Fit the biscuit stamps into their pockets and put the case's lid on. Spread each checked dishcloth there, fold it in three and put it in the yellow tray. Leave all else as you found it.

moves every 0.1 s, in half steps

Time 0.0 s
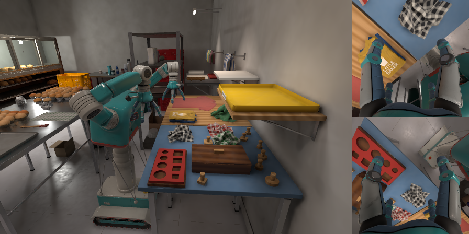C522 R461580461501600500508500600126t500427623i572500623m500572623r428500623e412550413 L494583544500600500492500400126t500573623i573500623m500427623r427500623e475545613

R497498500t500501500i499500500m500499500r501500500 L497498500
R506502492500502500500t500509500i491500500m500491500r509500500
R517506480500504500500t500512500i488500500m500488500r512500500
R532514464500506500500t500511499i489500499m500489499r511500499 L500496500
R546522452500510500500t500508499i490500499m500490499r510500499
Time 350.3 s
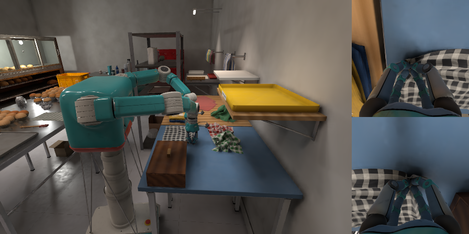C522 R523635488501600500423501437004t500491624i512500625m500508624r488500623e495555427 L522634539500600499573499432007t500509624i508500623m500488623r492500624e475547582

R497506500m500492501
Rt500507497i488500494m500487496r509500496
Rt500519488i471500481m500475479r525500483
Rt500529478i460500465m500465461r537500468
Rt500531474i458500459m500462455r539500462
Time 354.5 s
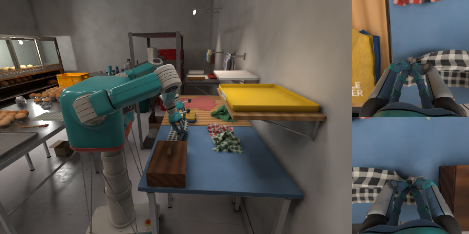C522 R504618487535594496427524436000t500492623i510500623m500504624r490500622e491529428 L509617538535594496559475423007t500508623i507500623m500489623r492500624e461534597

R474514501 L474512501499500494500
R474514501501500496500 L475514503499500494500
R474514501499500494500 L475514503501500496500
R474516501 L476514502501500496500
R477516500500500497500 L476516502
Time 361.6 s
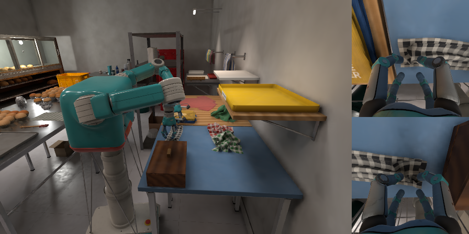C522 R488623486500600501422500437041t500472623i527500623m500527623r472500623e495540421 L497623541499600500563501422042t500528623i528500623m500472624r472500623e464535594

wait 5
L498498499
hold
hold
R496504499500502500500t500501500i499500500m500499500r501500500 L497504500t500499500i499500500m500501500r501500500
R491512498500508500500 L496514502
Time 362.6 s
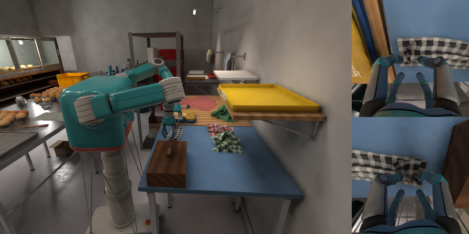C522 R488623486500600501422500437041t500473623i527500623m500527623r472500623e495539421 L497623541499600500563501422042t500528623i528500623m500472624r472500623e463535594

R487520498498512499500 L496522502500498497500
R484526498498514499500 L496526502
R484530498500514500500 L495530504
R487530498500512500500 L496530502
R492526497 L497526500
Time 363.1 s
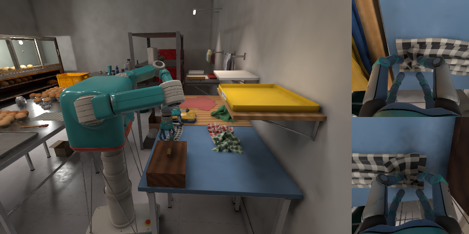C522 R485631486500600500415500447040t500473623i526500623m500526623r473500623e495543423 L496631541500600500564500423041t500527623i527500623m500473624r473500623e465539594

R496518499500502500500 L497516500
L497508500
R500500500
R500498500
hold
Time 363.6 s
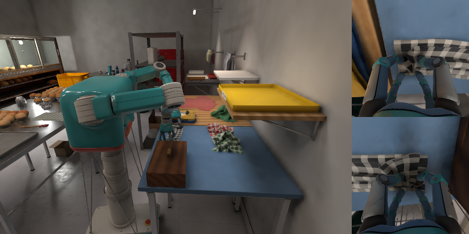C522 R484634486500600500415500448040t500473623i526500623m500526623r473500623e495545423 L496633541500600500564500423041t500527623i527500623m500473624r473500623e465541594

hold
R498500499 L500500500
R498504499 L500502500
R497506500 L497504500
R497504500 L497506500
R498504499 L498506499
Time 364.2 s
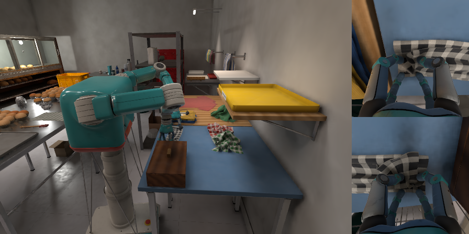C522 R484635486500600500415500448039t500473623i526500623m500526623r473500623e495546424 L496635541501600500564500423040t500526623i527500623m500473624r473500623e466542594

R498504499 L497506500
R497504500i501500500 L497508500
Lm500500499
R498504499
Rt500499500
Lt500501500
Rt500504500i497500500m500496500r504500500 L497506500t500497501i497500501m500503501r504500500
R500504503i496500500m500495500r505500500 L498506499t500496501i496500501m500504501r505500500
Rt500504500m500495500 L500506497t500496500m500505500r505500500
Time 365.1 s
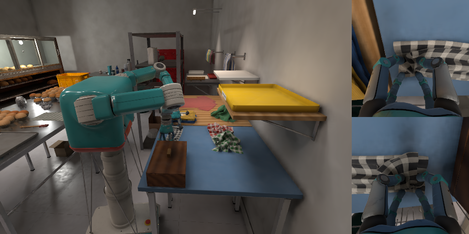C522 R485635486500600500415500448035t500476623i525500623m500524623r476500623e495546424 L497635541501600500564499423037t500524623i524500623m500475624r476500623e466542594

R500504503t500504500i496500500m500495500r505500500 L500506497t500494500i495500500m500506500r505500500
R502506504t500504500i496500500m500495500r505500500 L500506497t500494500i495500500m500506500r506500500
R502504504t500504501m500494500r505500500 L500506497t500495500i495500500m500506500r506500500
R503504502t500504500i496500500m500494499r506500499 L500506497t500494500i495500500m500507499r506500499
R503506502t500505500i495500500m500494499r506500499 L500508497t500494500i495500500m500507499r507500499
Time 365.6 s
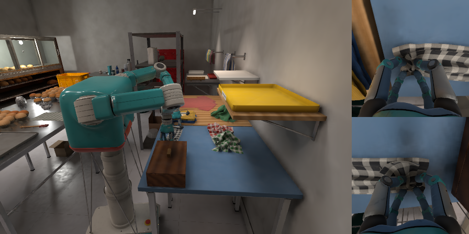C522 R485635487500600500415500448023t500481623i522500623m500517623r481500623e495547424 L497634540501600500564499423024t500518624i519500623m500480624r481500624e467542593

R502506504t500505500i495500500m500494500r505500500 L500506497t500496500i495500500m500507499r507500499
R502504504t500504500i496500500m500495500r505500500 L498506496t500500499i494500499m500507499r506500499
R502504504t500504500i495500500m500495500r505500500 L498506496i494500499m500507499r506500499
R503506502t500504500i495500500m500494500r506500500 L498506496i494500500m500507499r506500500
R503506502t500505500i495500500m500494499r506500499 L501506496i499500500m500502499
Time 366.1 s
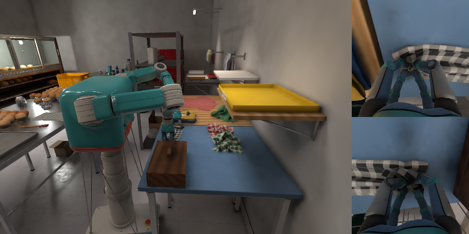C522 R486635488500600500415500448011t500487623i517500623m500511624r486500624e495547425 L498634539501600500564499423018t500516623i514500624m500486624r488500624e468542592

Rt500505500i494500500m500493499r502500499 Lr506500499
R503506500t500501499i494500499m500492499 Li500500499r508500499
Rt500500499i498500499m500491501 Li499500500m500503499r505500499
R500504500t500502499i497500499m500491500r502500499 Lt500489494i482500490m500519489r519500488
Rt500515493i481500490m500480486r518500490 Lt500478486i467500476m500533475r531500472
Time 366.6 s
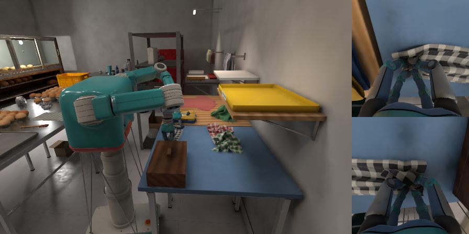C522 R486635488500600500415500448005t500487624i515500624m500505627r487500623e495547425 L498635539501600500564499423013t500514622i514500623m500488623r493500624e468542592

Rt500525484i467500476m500469468r532500476 L499504502t500473480i460500464m500539464r537500460
Rt500531475i460500462m500463453r537500464 Lm500535466r536500462
R501504498i462500464m500463456r535500466 Lt500476482i461500466m500534468r535500463
Ri463500465m500463457r534500467
Rt500529477
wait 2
R502500497 L500498500
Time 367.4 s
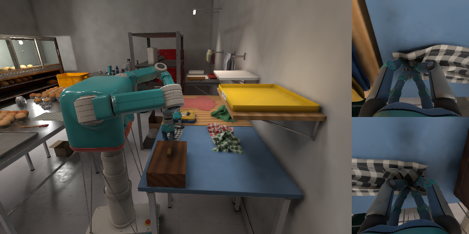C522 R486635488500600500415500448000t500490622i511500622m500503624r493500621e495547425 L498635539501600500564500423004t500511620i514500622m500494620r495500622e468542592

R504496498 L500494500
R504490498500498500500 L500488500
R504484498 L500482500
R503480500500498500500 L500478500500502500500
R503480500500498500500 L500478500
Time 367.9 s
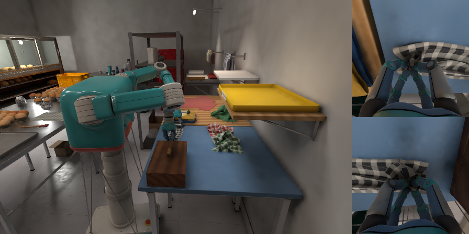C522 R488632488500600500415500447000t500490622i510500622m500503624r493500621e495545424 L498631539500600500563500422004t500511620i514500622m500494620r495500622e467541592

R501480498500498500500 L500480500
R502480497 L500482500
R503484500498498499500 L498484499
R502488501 L498488499
R500492500 L500492500
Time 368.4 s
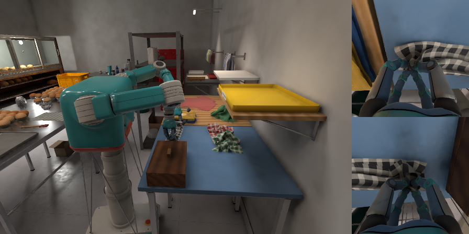C522 R489628488500600499416500445000t500490622i510500622m500503624r493500621e495543423 L498628539500600500563500422004t500511620i514500622m500494620r495500622e466539593

hold
hold
hold
R494500501 L496500502
R492502501 L494502501
R487506500501500498500 L492504501
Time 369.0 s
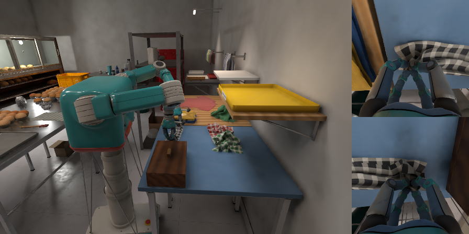C522 R488629488500600500416500445000t500490622i510500622m500503624r493500621e495543424 L498628539500600500563500422004t500511620i514500622m500494620r495500622e466539593

R484508501503502500500 L489506502
R484508501 L489508502
R487508500 L490508503
R492512501 L493510502
R494514501 L494514501
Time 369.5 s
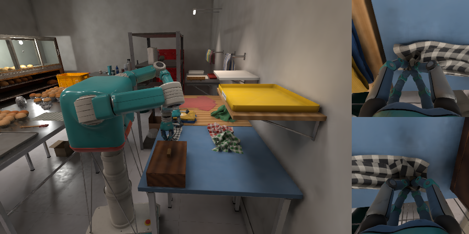C522 R485632488500600501416500446000t500490622i510500622m500503624r493500621e495545424 L496631539500600500563500422004t500511620i514500622m500494620r495500622e466540593

R497510500 L498512499
R498508499 L500508500
hold
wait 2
Rt500525481i467500471m500467464r530500473 Lt500480485i464500470m500529473r532500469
Rt500509492i484500488m500486485r513500489 Lt500493495i481500488m500511490r513500488
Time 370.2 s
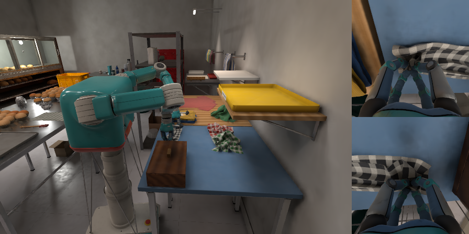C522 R485634488500600501416500446000t500490622i510500622m500504623r493500621e495546425 L496633539500600500563500422005t500511620i514500622m500494620r495500622e466542593

Rt500489500i509500500m500514498r488500501 Lt500511502i505500499m500487501r487500500
Rt500482501i518500502m500525500r478500503 Lt500517503i515500501m500478503r477500502
Rt500480502i520500503m500527501r475500504 Lt500519503i516500501m500476504r474500503
Rt500489501i514500502m500518501r485500502 Lt500510502r484500502
Rt500497500i505500500m500507500r495500500 Lt500503501i505500501m500494501r494500501
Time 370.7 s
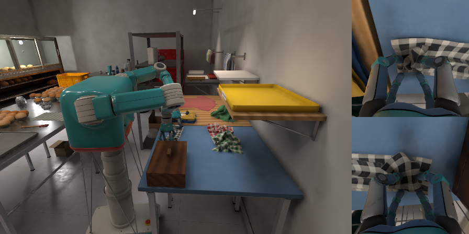C522 R485634488500600501416500446046t500470623i529500623m500529622r471500623e495546425 L496633539500600500563500422047t500530623i529500623m500470623r471500623e466542593

Rm500501501 Lt500499500i501500500r499500500
Ri498500500r501500500 Li499500500m500501500
R500498497t500504499i493500499m500494499r506500499 L499500502
R498500496t500508497i488500496m500489496r512500496 L499500504m500501500
R498502493t500509498i488500496m500489496r512500496 L499500504
Rt500497501i506500501m500504501r495500501 L499500504
R499500494m500508503r491500503 L501500506
